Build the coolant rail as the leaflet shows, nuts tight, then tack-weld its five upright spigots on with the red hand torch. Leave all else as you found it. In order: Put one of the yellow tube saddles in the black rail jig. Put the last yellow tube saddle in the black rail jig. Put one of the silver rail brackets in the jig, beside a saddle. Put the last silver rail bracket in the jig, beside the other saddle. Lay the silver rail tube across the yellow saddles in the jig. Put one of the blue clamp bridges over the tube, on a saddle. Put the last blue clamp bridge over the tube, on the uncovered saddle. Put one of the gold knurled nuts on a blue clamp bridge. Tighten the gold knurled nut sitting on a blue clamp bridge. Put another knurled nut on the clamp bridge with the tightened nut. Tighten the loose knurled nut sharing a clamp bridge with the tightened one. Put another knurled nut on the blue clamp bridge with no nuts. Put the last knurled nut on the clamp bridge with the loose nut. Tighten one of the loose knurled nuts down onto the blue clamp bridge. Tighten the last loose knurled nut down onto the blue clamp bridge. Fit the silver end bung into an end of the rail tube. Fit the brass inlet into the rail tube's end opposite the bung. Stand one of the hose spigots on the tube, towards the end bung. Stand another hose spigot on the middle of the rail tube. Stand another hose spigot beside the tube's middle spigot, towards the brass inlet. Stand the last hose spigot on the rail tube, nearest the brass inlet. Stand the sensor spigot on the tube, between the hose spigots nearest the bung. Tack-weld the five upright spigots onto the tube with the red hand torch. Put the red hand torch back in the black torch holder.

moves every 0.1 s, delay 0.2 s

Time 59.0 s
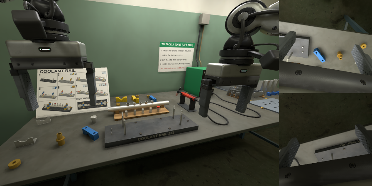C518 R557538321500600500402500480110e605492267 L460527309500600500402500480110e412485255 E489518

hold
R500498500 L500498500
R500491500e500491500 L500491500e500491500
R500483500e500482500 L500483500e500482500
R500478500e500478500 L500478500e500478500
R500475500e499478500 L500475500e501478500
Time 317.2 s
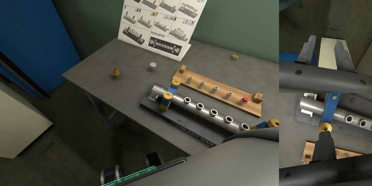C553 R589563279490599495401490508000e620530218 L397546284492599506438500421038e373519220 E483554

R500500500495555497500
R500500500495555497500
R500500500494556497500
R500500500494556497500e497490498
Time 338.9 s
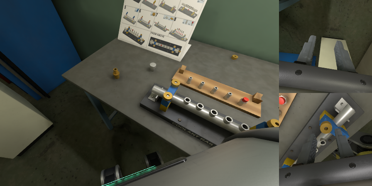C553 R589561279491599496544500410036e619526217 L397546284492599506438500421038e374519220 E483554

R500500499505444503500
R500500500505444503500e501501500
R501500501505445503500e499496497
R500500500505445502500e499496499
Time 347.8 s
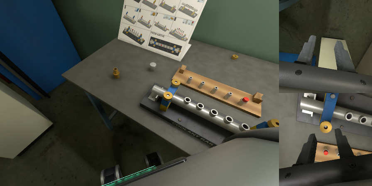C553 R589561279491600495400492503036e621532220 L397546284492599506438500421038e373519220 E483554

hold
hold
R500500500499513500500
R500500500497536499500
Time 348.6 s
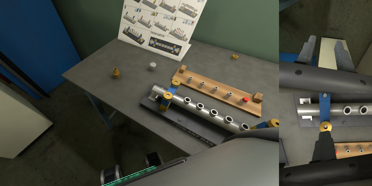C553 R589561279491600495410495544000e620527218 L397546284492599506438500421038e373519220 E483554

R500500500496556498500
R500500500496556498500
R500500500495556497500e497490497
R500500500495555497500e500499500
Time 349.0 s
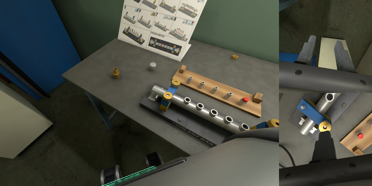C553 R589561279491599495474503597000e617518214 L397546284492599506438500421038e373519220 E483554

R500500500495555497500e500499499
R500500500495556497500e500500500
R500500500495556497500e500500499
R500500500495556498500e500501499
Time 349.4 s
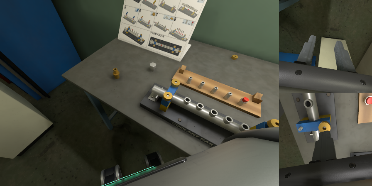C553 R589561279491600495556509582000e616514214 L397546284492599506438500421038e373519220 E483554

R500500500495556497500e502504500
R500500500495555497500e500500499
R500500500495555497500e500499500
R500500500495556497500e501502500
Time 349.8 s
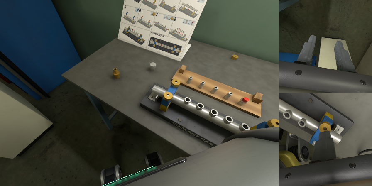C553 R589561279491599495599509510000e616515214 L397546284492599506438500421038e374519220 E483554

R500500500495556497500e500500499
R500500500495556497500e500500500
R500500500495556497500e500500500
R500500500495555497500e500499499
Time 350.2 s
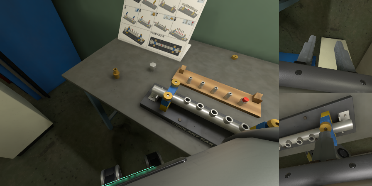C553 R589562279491599495579504439000e616515214 L397546284492599506438500421038e373519220 E483554

R500500500495555497500e500499500
R500500500495556497500e499496499
R500500500495556497500e500499500
R500500500495556497500e498494498
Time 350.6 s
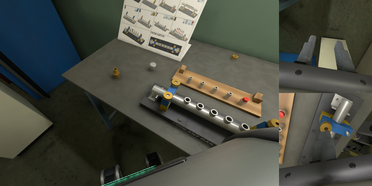C553 R589561279491600495496495400000e616514214 L397546284492599506438500421038e374519220 E483554

R500500500496543498500
R500500500498520499500
hold
hold
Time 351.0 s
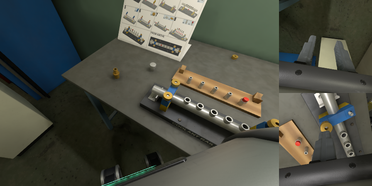C553 R589561279492600495430491429000e615511213 L397546284492599506438500421038e373519220 E483554

hold
hold
R500500500500500500536
hold
hold
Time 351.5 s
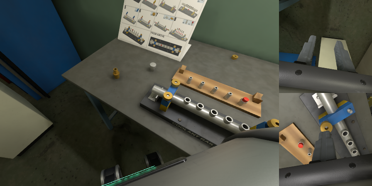C553 R589561279492600495424490436000e615510213 L397546284492599506438500421038e374519220 E483554

hold
R500500500501496501500
R500500500502476502500
R500500500504455502500e507519505
